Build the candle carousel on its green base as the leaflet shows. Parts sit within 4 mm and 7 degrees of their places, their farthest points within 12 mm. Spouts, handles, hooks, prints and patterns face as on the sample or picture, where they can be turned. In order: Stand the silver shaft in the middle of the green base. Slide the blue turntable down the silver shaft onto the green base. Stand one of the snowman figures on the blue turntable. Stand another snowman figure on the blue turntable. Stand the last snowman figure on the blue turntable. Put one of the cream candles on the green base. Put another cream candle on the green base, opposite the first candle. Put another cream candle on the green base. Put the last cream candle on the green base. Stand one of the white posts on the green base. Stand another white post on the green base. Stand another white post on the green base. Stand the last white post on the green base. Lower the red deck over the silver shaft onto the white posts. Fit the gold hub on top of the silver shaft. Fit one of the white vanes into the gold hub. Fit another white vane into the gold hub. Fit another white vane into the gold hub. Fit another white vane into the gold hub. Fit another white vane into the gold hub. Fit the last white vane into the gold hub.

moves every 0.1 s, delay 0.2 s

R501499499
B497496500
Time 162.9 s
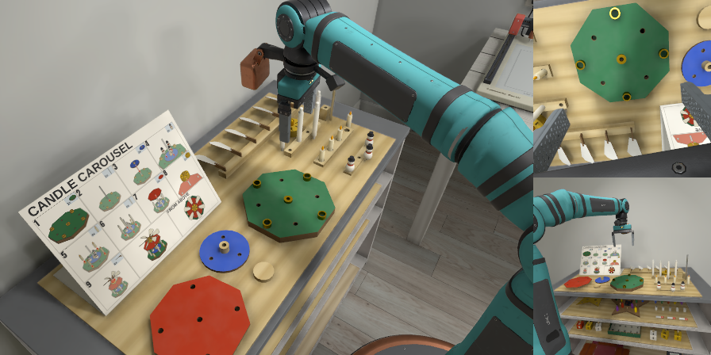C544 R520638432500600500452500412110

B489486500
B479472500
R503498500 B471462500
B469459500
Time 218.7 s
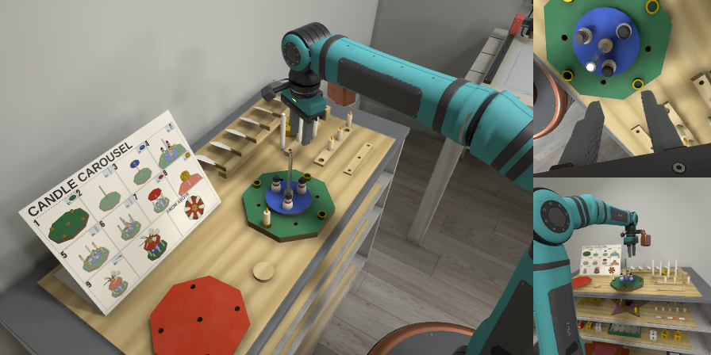C544 R526657447500600500447500585038

R544540569501493499500
R543543567501493499500
R542545564501493499500
R539546561501493500500
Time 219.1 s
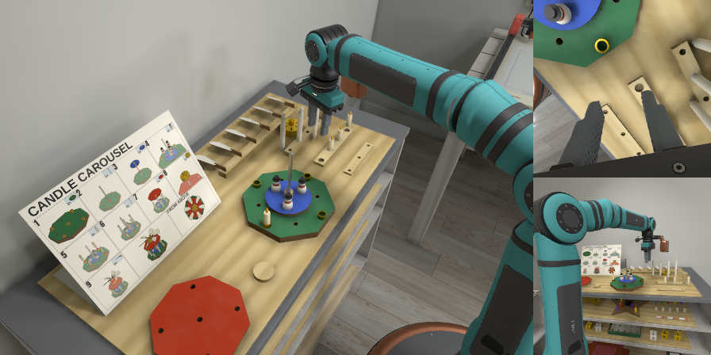C544 R539668470500600500440500580038

R532542549
R523535535500496500500
R513524519
R507513508
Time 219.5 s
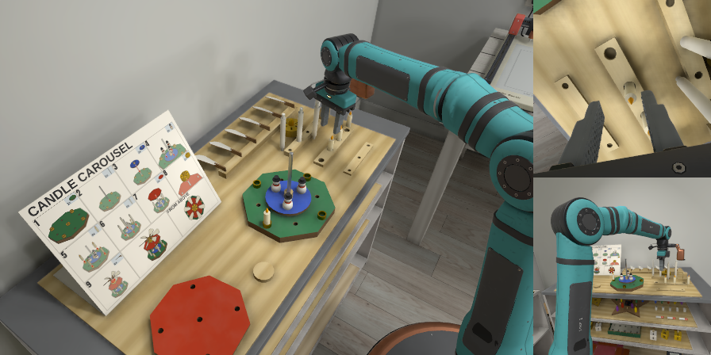C544 R551682488499600500435500576038

hold
hold
hold
R500501499
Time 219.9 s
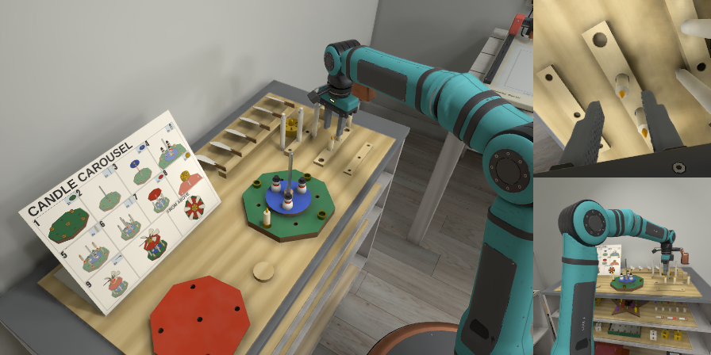C544 R553687491500600499434500575038

R500510499
R500521499
R500533499
R500539499
R500531499
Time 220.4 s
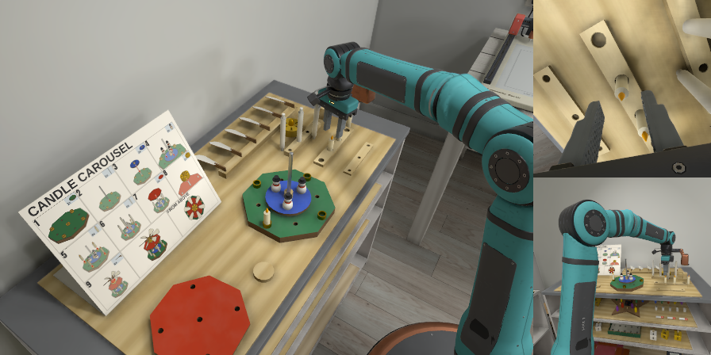C544 R553690491500600500434500575038

R501518499
hold
R501500498501500500462
hold
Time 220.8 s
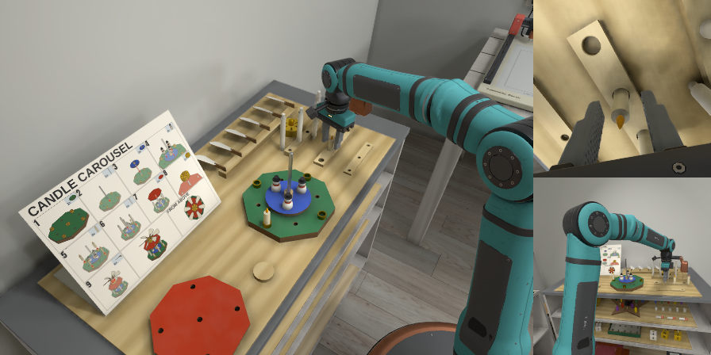C544 R553700492500600499434500575038

hold
hold
R500497499
R500490499
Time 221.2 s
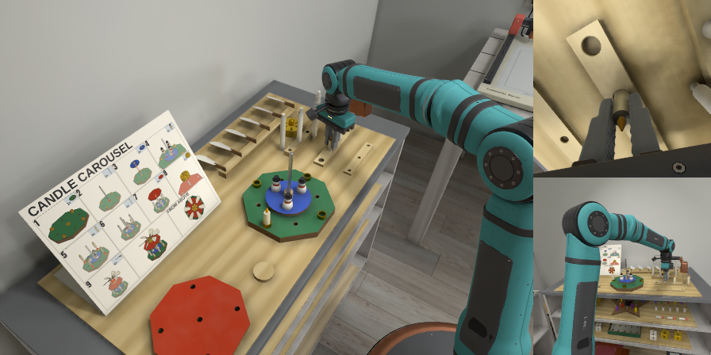C544 R553701491500600500434500575014

R499481498
R495467489
R488457478
R478453460
R470457446
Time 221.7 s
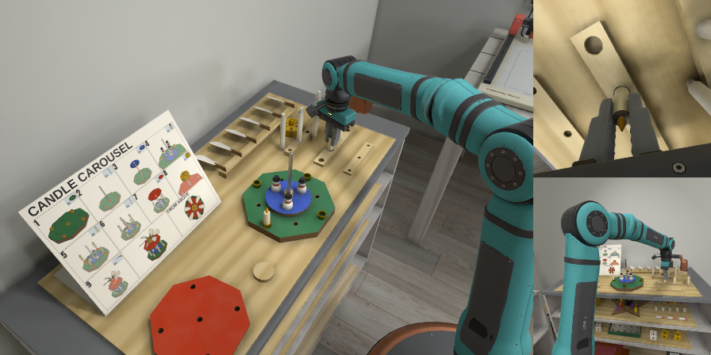C544 R553696491500600500434500575014

R463468434
R460482430
R462502434
R468517443
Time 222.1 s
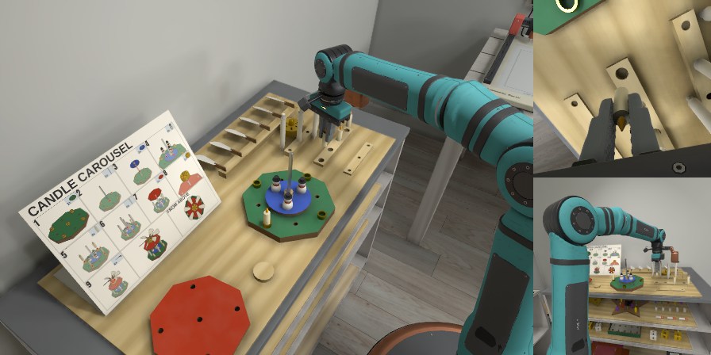C544 R544683477500600501434500575014

R478526460
R488527476
R495519489
R499510496
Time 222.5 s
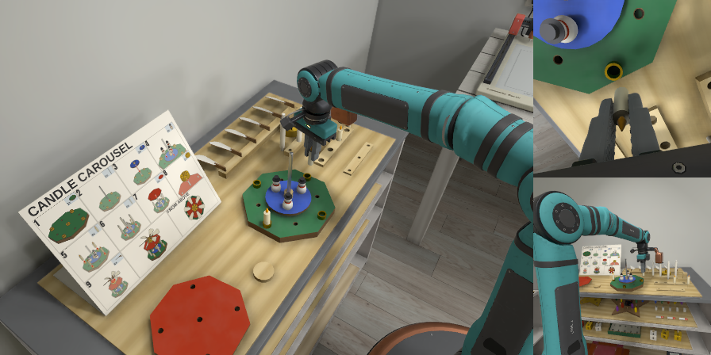C544 R534686458500600501434500575014

hold
hold
hold
hold
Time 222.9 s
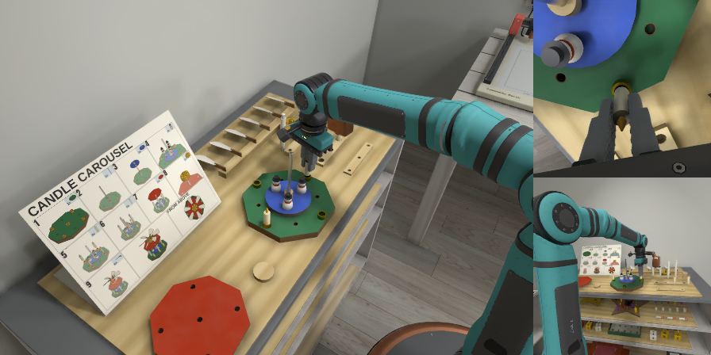C544 R532691456500600500434500575014

R501499500502500498500
R502499500503500497500
R502501500
R502503500
R501505499
R500506499
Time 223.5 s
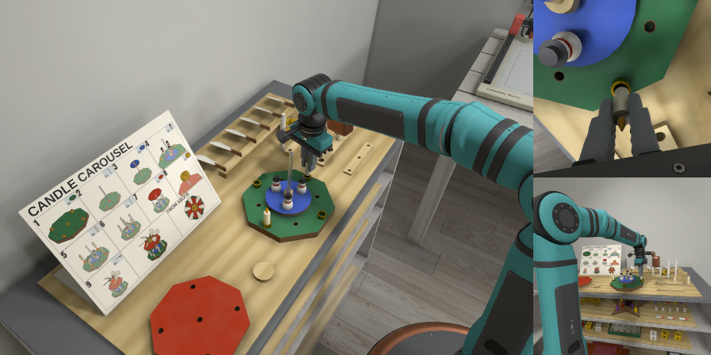C544 R533691456502600502434500575014

R500506499
R500508499
R500510499
R500511499
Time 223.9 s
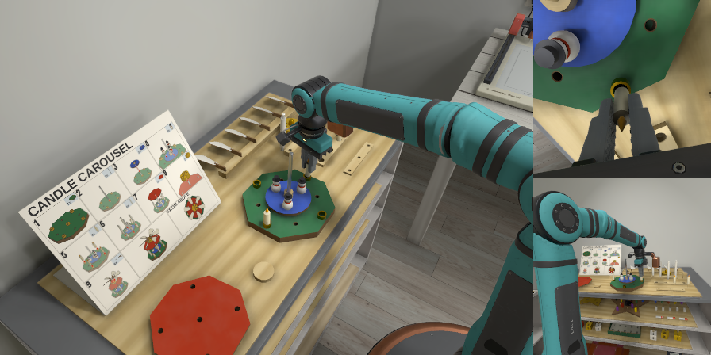C544 R533692456503600503434499575014

R500499499
hold
hold
hold
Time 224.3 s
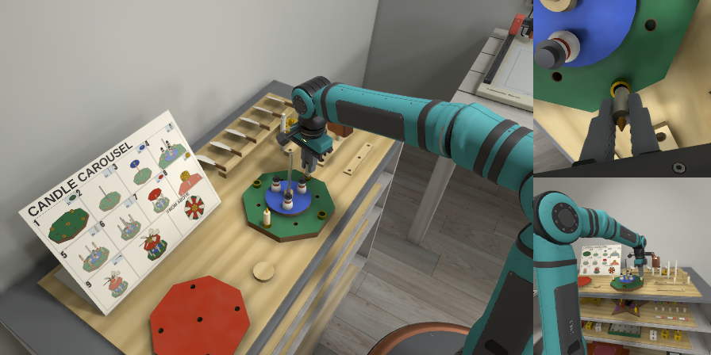C544 R533692456503600503434500575014

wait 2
R501498499
R501496499
R501495499
R501495498500501499500
R501496498
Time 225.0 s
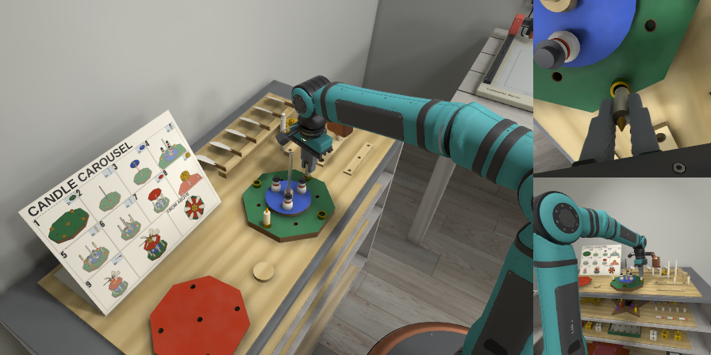C544 R533692456503600503434500575014

hold
hold
hold
hold
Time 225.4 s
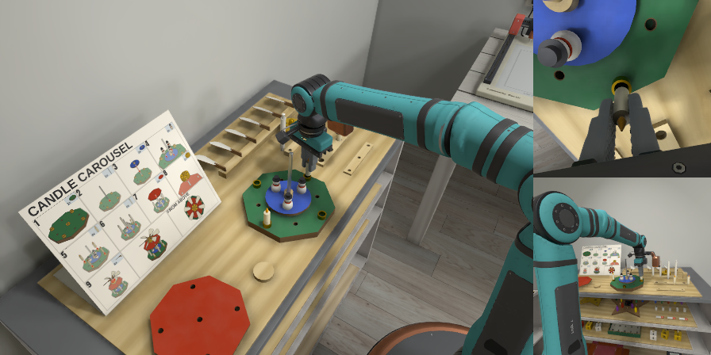C544 R533691456503600502434501576014

R500500499
R500502499501499501500
R500505499
R500506499
R501506499
R501508499
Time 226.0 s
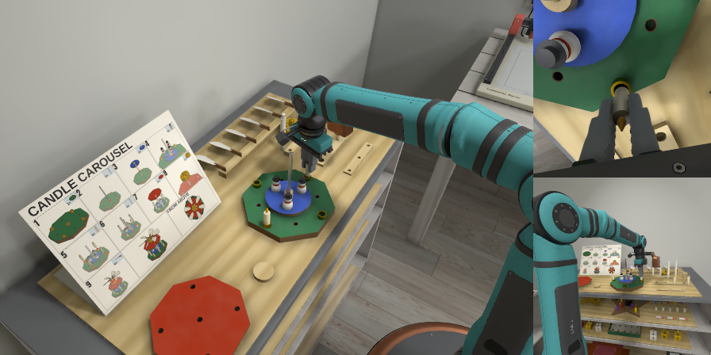C544 R533692456503600503434500575014

R500510499
R500511499
R500499499
hold
hold
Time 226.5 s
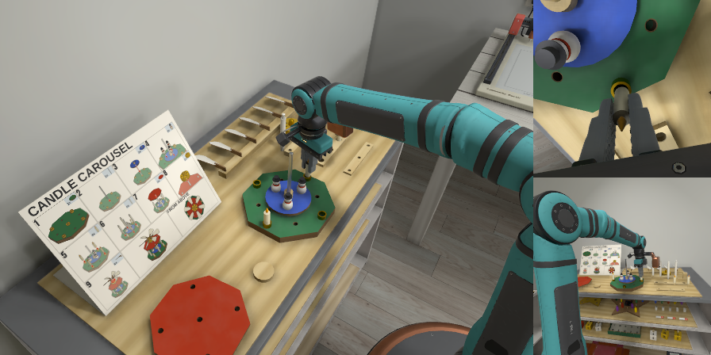C544 R533692456503600504434499575014

R501499499
hold
hold
R501498498499500501500
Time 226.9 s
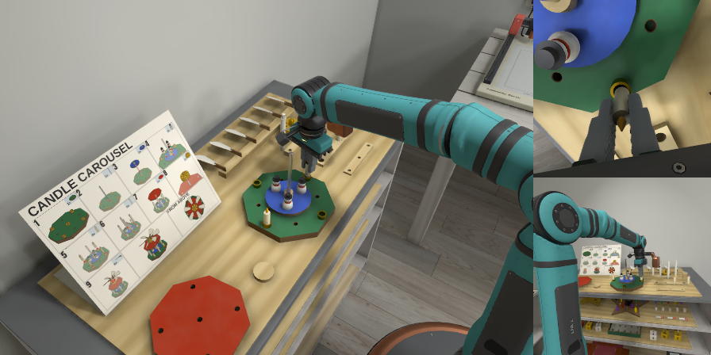C544 R533692456503600503434499575014

R501497498497501502500
R500496498497501503500
R500496498
R500498498499500501500
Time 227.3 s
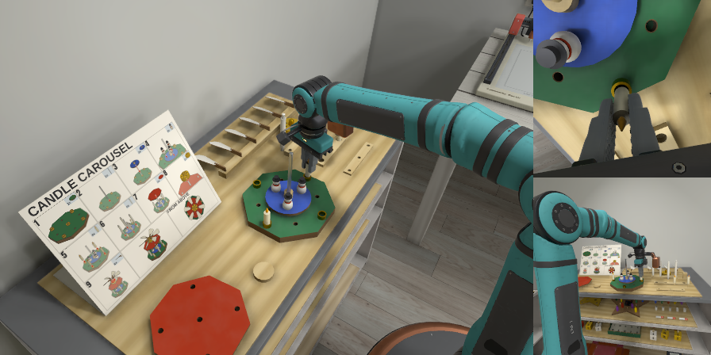C544 R533692456501600502434500575014

hold
R500501498
R500503499
R500505499
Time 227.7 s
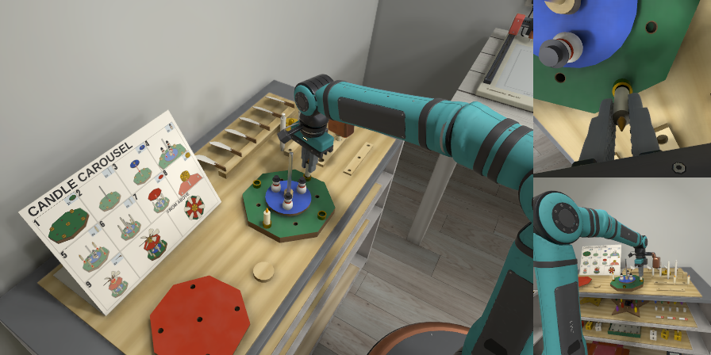C544 R533692456500600500434500575014

R501506499
R501507499
R501506499
R501505499
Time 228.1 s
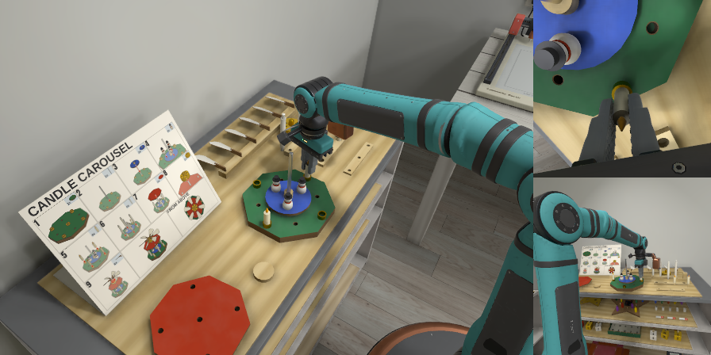C544 R533694456500600500434500575014

hold
hold
hold
R500500499500500500524
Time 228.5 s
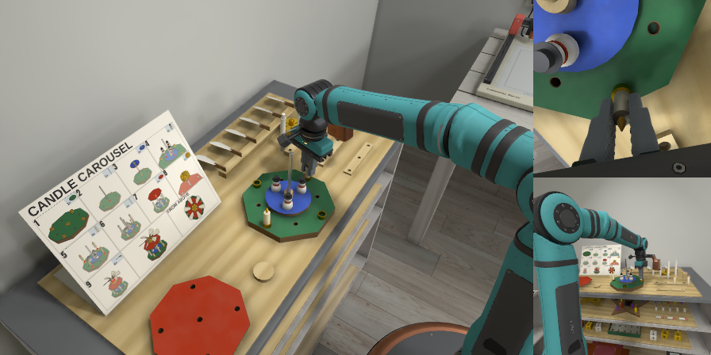C544 R533695456500600500434500575014

hold
R500499499
hold
R501493499
R501484499
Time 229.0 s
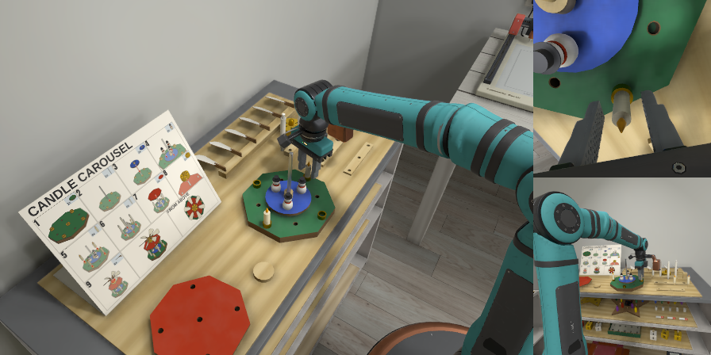C544 R533696456500600500434500575038

R501473499
R502464501
R508464511
R518471528
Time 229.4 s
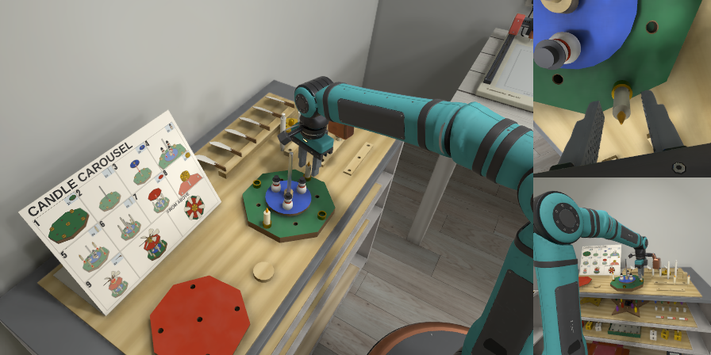C544 R533692456500600500434500575038

R529481547
R539490563
R545496573
R548500578
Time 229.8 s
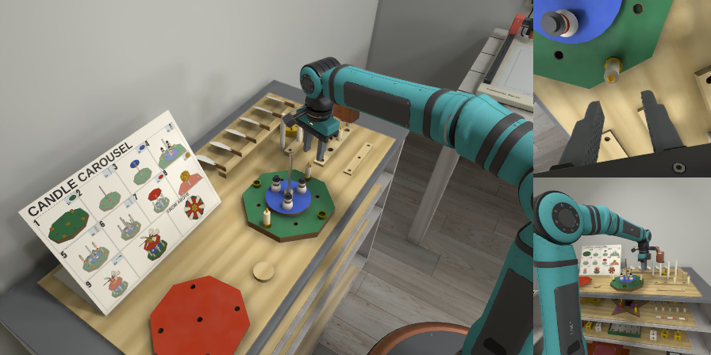C544 R537683463500600500434500575038

R548503577
R546506573
R539510560
R528513542
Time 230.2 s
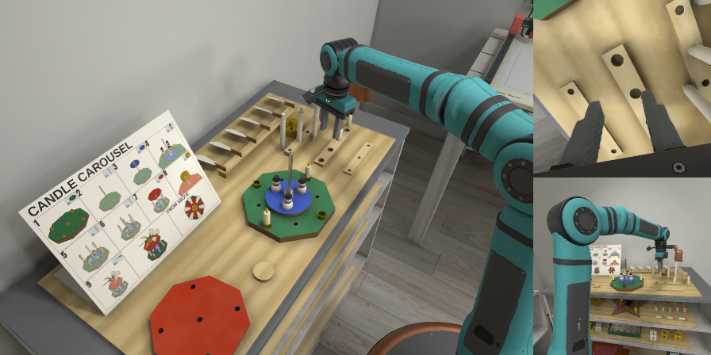C544 R551682486499600499434500575038

R516513523
R507508510
hold
hold
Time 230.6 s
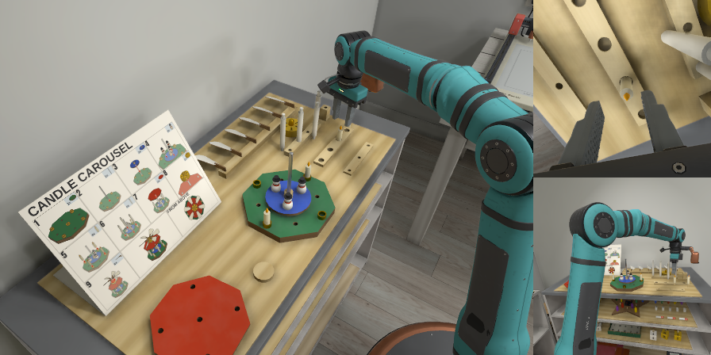C544 R561686502499600499434500575038

hold
hold
R500509499
R499520499
R499533499
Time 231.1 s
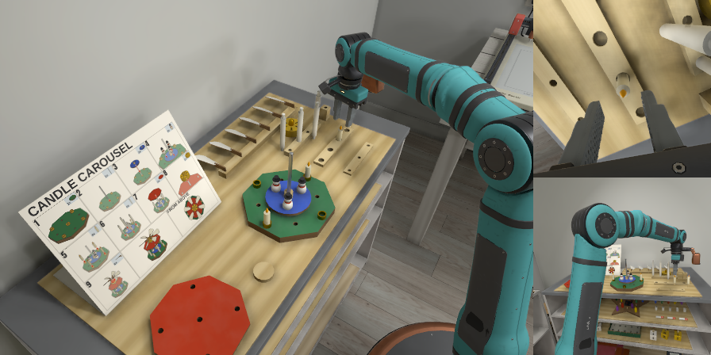C544 R562687503500600500434500575038

R499538499
R500530499
R500518499
hold
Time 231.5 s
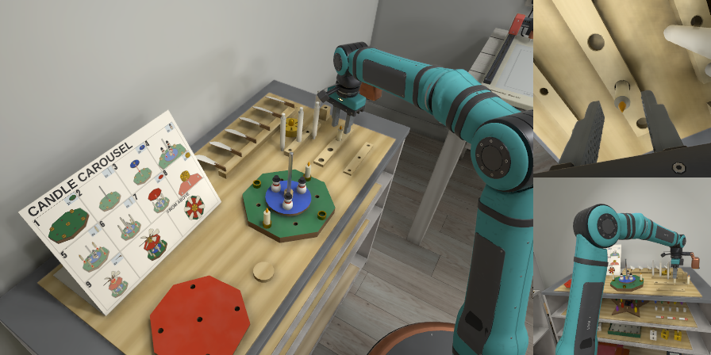C544 R561696504500600500434500575038

R500501499500500500462
R500499499
hold
hold
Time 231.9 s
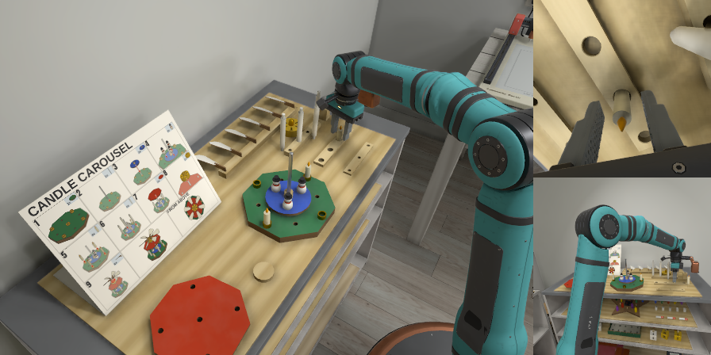C544 R561701504500600500434500575030

R500497499
R500490498
R500481496
R498472485501498500500
R495467471500497500500
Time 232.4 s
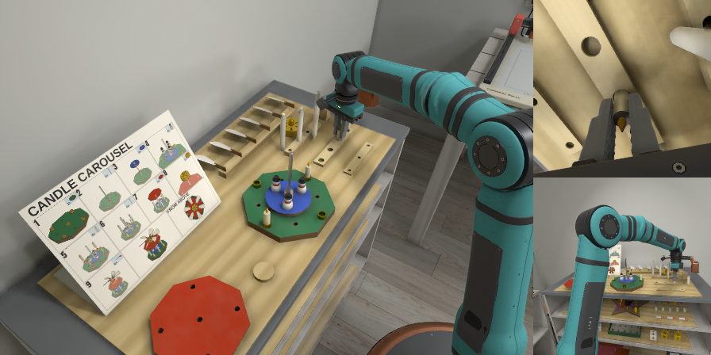C544 R561700504500600500434500575014

R490467450500495500500
R487468433500493500500
R484472421500492500500
R482475415500491500500
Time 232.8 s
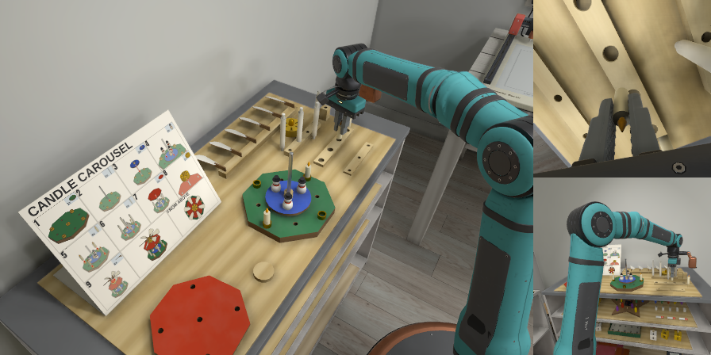C544 R560692497500600500432500574014

R481479414500492500500
R480482413499492500500
R479486412499492500500
R478490412499492500500
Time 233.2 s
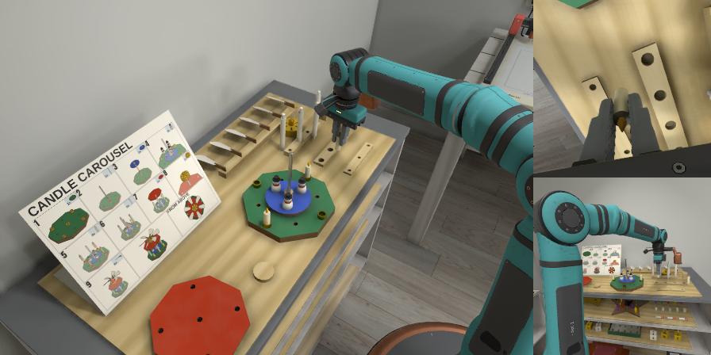C544 R554683472500600501426500567014

R476496412499492500500
R476502414499493500500
R477513422499494501500
R480523435500495501500
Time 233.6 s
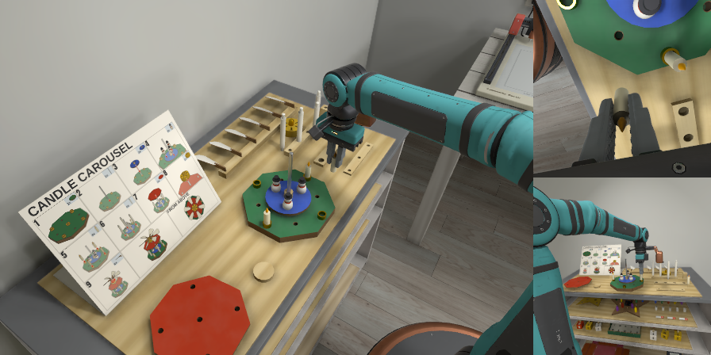C544 R547680445501600501420500561014

R486528456
R492528475
R497520489499500500500
R499511496
